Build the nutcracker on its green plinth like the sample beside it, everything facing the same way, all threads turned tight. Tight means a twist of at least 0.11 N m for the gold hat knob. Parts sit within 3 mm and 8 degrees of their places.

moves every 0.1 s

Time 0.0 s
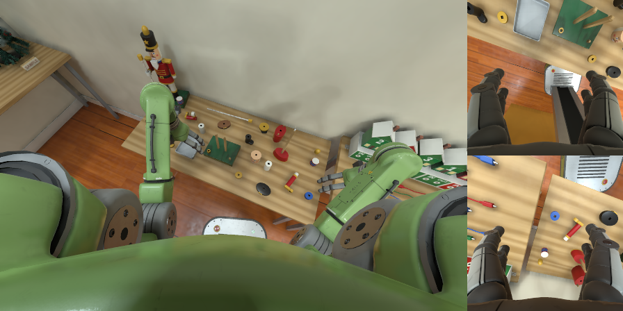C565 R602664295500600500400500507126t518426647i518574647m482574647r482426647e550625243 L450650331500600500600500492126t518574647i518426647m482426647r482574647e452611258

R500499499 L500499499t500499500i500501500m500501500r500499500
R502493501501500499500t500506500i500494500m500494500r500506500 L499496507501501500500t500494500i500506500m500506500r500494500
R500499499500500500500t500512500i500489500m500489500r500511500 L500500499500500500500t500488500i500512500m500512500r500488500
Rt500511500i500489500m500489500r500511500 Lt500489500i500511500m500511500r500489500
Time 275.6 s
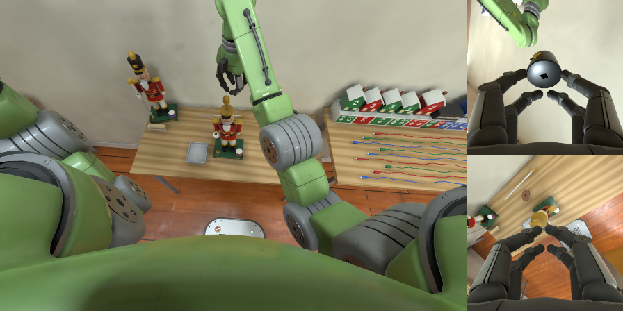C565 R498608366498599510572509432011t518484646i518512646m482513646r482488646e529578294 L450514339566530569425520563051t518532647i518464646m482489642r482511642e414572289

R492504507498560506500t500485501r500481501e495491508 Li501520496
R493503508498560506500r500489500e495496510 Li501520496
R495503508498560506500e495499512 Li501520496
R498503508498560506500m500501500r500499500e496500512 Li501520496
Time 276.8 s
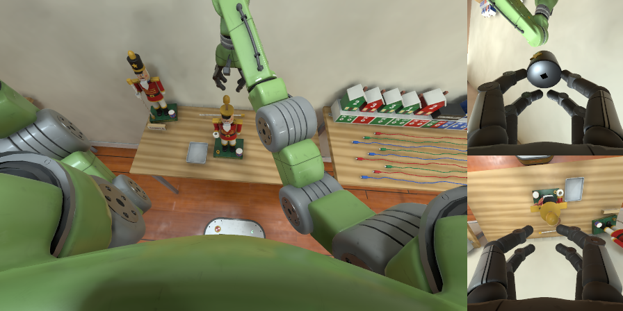C565 R498613374499600505403498523035t518474647i518526646m482526647r482474647e527575302 L450514339566530569425520563051t518532647i518464646m482489642r482511642e414571289

R506505496498561502500e502503500 Li501520496
R505505494498561502500e502503499 Li501520496
R503505493498560502500e501504499 Li501520496
R502504491499560502500e501504498 Li501520496
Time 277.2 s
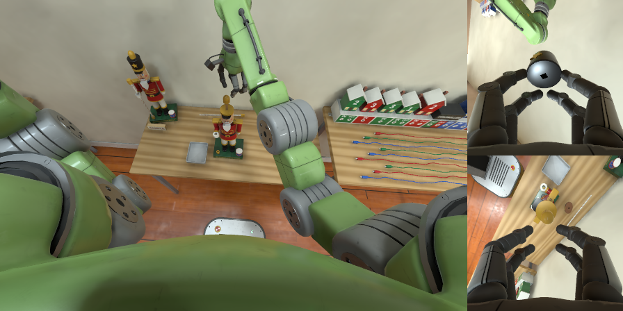C565 R499616372499600503455497590035t518474647i518526646m482526647r482474647e527576302 L450514339566530569425520563051t518532647i518464646m482489642r482511642e414571289

R501504490499561501500e500504497 Li501520496
R498504490498561501500e499502497 Li501520496
R496505490498561501500e498502498 Li501520496
R494504491499560500500e496502499 Li501520496
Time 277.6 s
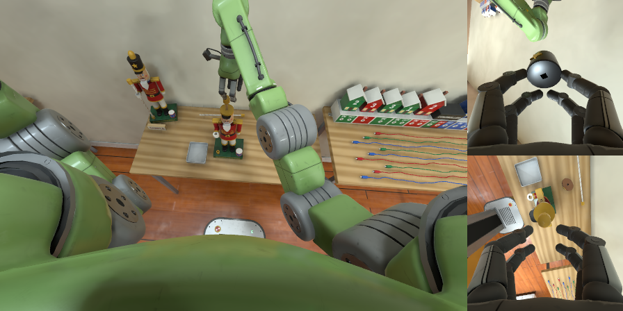C565 R498617369500600501530499595035t518474647i518526646m482526647r482474647e527578300 L450514339566530569425520563051t518532647i518464646m482489642r482511642e414571289

R493505492499556500500e496502499 Li501520496
R495508495499536500500 Li501520496
R499512497500515500500 Li501520496
R501514498 Li501520496
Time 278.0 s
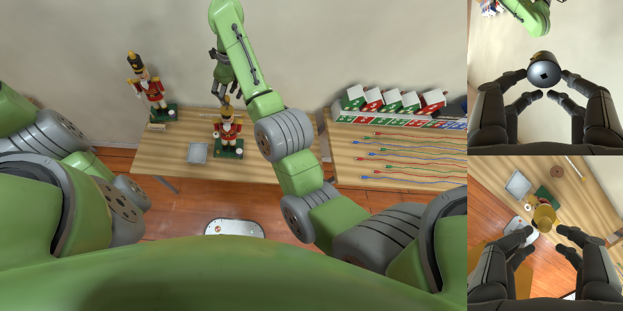C565 R496621367500600500575500566035t518474647i518526646m482526647r482474647e526579299 L450514339566530569425520563051t518532647i518464646m482489642r482511642e414571289

R502513498 Li501520496
R502513498 Li501520496
R501512499 Li501520496
R501508499 Li501520496
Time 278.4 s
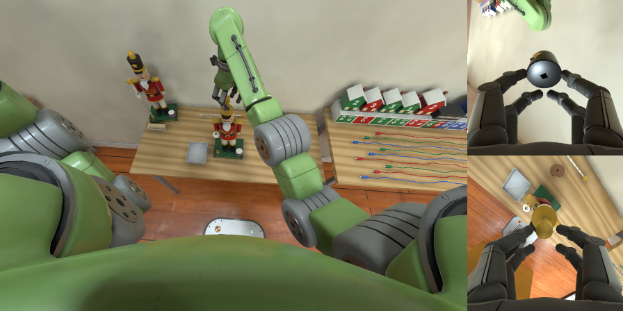C565 R496628367500600500575500566035t518474647i518526646m482526647r482474647e526583298 L450514339566530569425520563051t518532647i518464646m482489642r482511642e414571289

Li501520496
Li501520496
Li501520496
Li501520496
R501498498 Li501520496
Rt500503500i500498500m500497500r500503500 Li501520496
